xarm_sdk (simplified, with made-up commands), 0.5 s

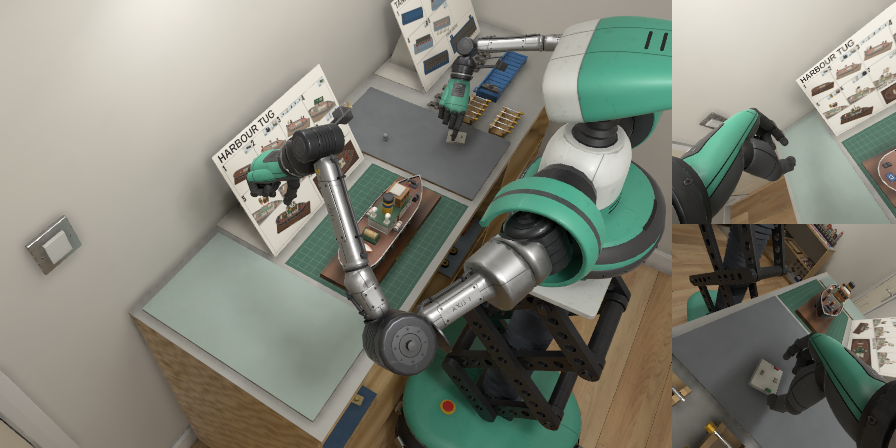R 396 -353 51, -1 0 -100, -29 96 0, 40, tips 15 9 124, 15 85 126, 6 44 74, -10 40 66, -22 39 59. L 473 354 365, -1 -1 -100, -100 0 1, 9, tips 15 -30 124, 15 -64 125, 6 -43 74, -10 -40 66, -22 -39 59. Base. Camera -7 900 1155, 35 -53 -77, -84 -55 0
right.set_servo_cartesian([395.8, -353.5, 51.4, 179.8, -0.3, -163.4])
right.set_gripper_position(358)
right.move_thumb(14.8, 8.9, 124.1)
right.move_index(15.3, 85.1, 125.6)
right.move_middle(6.1, 43.6, 74.1)
right.move_ring(-9.9, 40.2, 66.1)
right.move_little(-21.5, 39.3, 59.0)
left.set_servo_cartesian([473.4, 353.9, 364.7, 179.6, -0.4, -89.7])
left.set_gripper_position(80)
left.move_thumb(14.7, -29.7, 124.4)
left.move_index(15.2, -64.3, 125.4)
left.move_middle(6.4, -43.2, 74.2)
left.move_ring(-9.6, -40.3, 65.6)
left.move_little(-21.5, -39.1, 59.5)
base.move(0.0, 0.0, 0.0)

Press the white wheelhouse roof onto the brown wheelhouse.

right.set_servo_cartesian([396.0, -354.4, 47.9, 180.3, -0.2, -163.2])
right.set_gripper_position(346)
right.move_thumb(14.8, 11.9, 124.1)
right.move_index(15.3, 83.2, 125.6)
right.move_middle(6.1, 43.7, 73.7)
right.move_ring(-10.0, 40.2, 65.8)
right.move_little(-21.3, 39.3, 59.2)
left.set_servo_cartesian([472.7, 353.9, 364.7, 179.6, -0.4, -89.7])
left.set_gripper_position(83)
left.move_thumb(14.7, -29.2, 124.6)
left.move_index(15.1, -64.7, 125.4)
left.move_middle(6.3, -43.3, 74.4)
left.move_ring(-9.7, -40.5, 64.9)
left.move_little(-21.3, -39.1, 59.3)
base.move(-0.1, 0.0, 0.0)
